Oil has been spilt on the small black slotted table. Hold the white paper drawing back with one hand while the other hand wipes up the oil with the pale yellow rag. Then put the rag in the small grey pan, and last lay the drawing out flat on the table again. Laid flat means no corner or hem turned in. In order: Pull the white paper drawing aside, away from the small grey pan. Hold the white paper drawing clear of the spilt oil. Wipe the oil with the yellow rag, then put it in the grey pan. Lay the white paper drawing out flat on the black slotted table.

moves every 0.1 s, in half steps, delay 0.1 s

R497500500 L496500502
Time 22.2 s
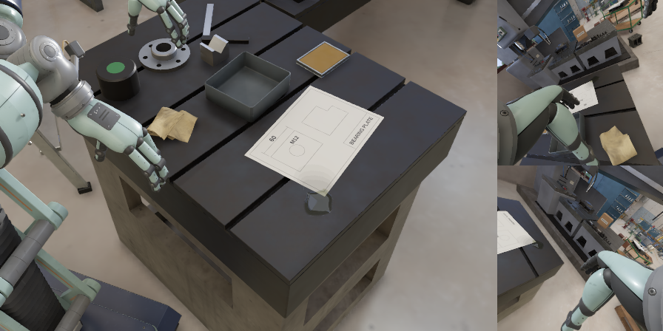C549 R454661386500600500594500466096t515488623i521606624m504606625r487607622e397611319 L452665484500600500406500533096t515512623i521394624m504394625r487393622e359626541

Lt507496501i500497499m500499500
R496498502 Lt537473501i501491496m500491499r500496499
Lt558443487i503475486m500478495r499487495
Lt551418467i505470479m500461483r497472485
Lt511412453i505470475m500464479r496469480
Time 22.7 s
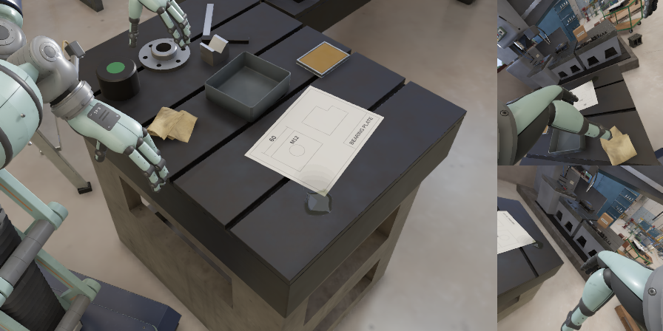C549 R454661386500600500594500466096t515488623i521606624m504606625r487607622e397611319 L452665484500600500406500533082t564476620i523379617m504378623r487385619e359626541

Lt486437463i503484485r496478484
Lt480467480i501492491m501491491r498489489
Lt487487492i500496495r499496495
Lt492495498
L498498503t495497499m500499499
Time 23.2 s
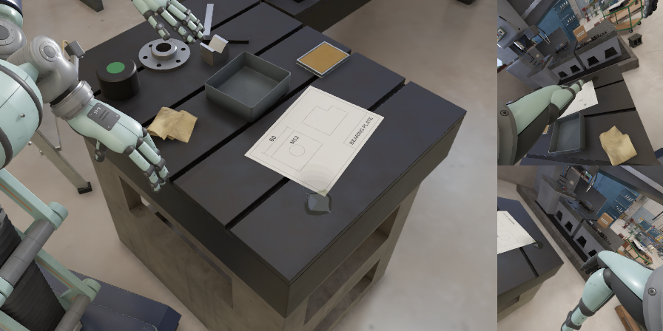C549 R454661386500600500594500466096t515488623i521606624m504606625r487607622e397611319 L452665484500600500406500533029t559398575i526359601m505347603r483356598e359626541

L502502507498498499500i501497496
L512510511497494500500e546506509
L521516515496490499500e556516512
L531524518494486498500t501500500e562524514
L542534521494484498500e567530517
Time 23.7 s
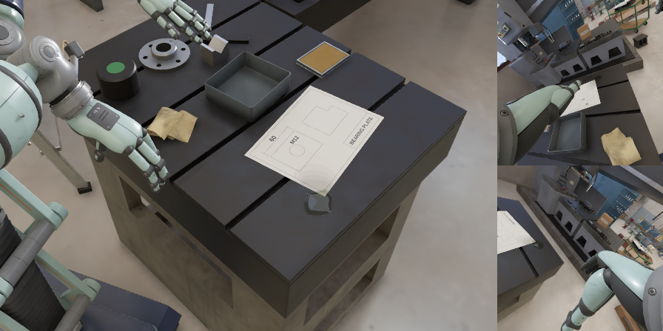C549 R454661386500600500594500466096t515488623i521606624m504606625r487607622e397611319 L456668486501600497404501528028t555396575i527359600m505347602r483356598e361628542

L549544521493482500500e577538517
L556554522491478498500e584544515
L561564518491476498500t498499500e590554512
L565572513494478498500e597556507
L567580507497478498500e600558502
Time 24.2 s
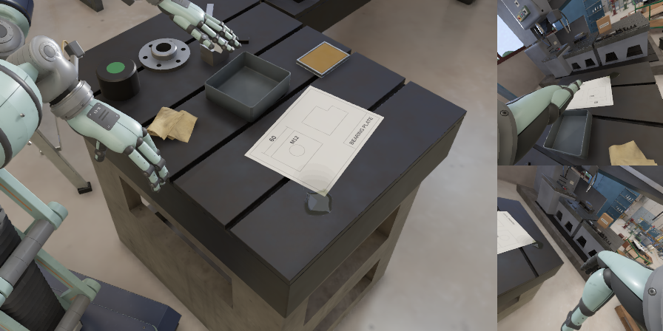C549 R454661386500600500594500466096t515488623i521606624m504606625r487607622e397611319 L471683491502599490400503509028t556396574i527359600m505347602r483356598e373638546

L569586501498478496500t501500500e601562498
R497498500 L569590491499480494500e608562488
L566590482502484494500e607558482
L562588474504486491500t499500500e608554475
L558584466506490489500t498499500
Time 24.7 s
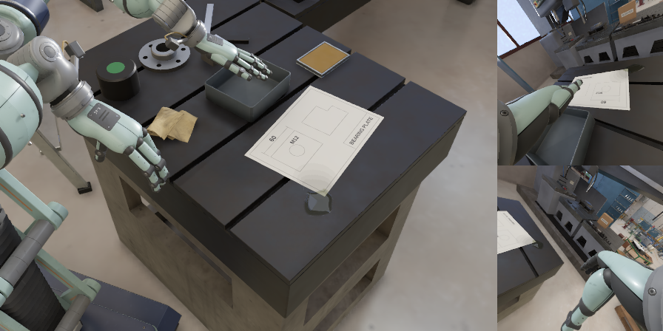C549 R454661386500600500594500466096t515488623i521606624m504606625r487607622e397611319 L490707489507599490401506491029t557397574i527359600m505347602r483356598e393651545

L553578459507494488500t499500500
Re507510498 L548572456508498486500e594540457
L542564454509500484500e592534453
L538552451509504482500e586526451
L530546453507506483500e574522453
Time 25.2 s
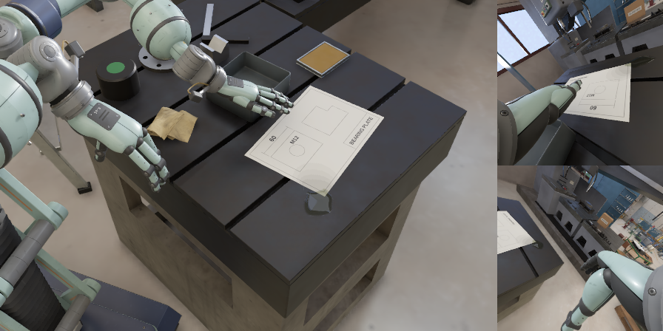C549 R454660386500600500594500466096t515488623i521606624m504606625r487607622e397610319 L505727477519598497402519489029t556397574i527359600m505347602r483356598e413660538

L525534459506506485500t500499500e566516454
L519528464505506486500e560510455
L513522470506508489500e553506459
L509516474504508491500
L507508483502504494500t496499500
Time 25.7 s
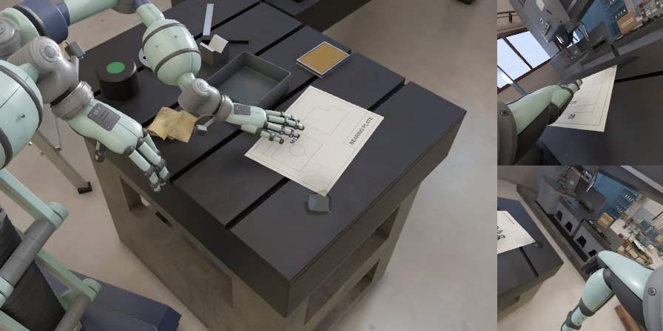C549 R454661386500600500594500466096t515488623i521606624m504606625r487607622e397611319 L512735467531595501405531497028t557396574i527359600m505347602r483356598e425663529

L502504491501502496500t495498500
Lt494498500
Lt501500500
Lt503501500
L497500500t503501500
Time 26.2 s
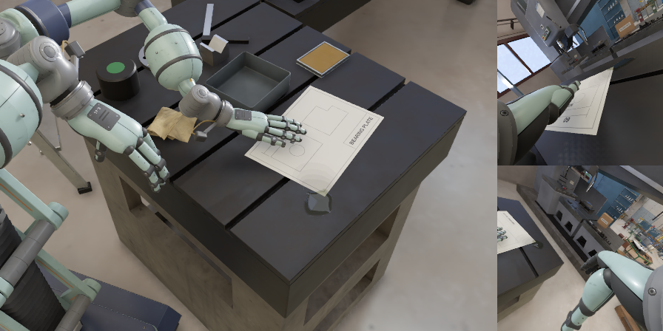C549 R454661386500600500594500466096t515488623i521606624m504606625r487607622e397611319 L513736465534594501406534498027t554395574i527359600m505347602r483356598e427664528

L496502502t501501500
L485516504499500502500t501501500
L474530505t501500500
L474534505t500499500
L480530503
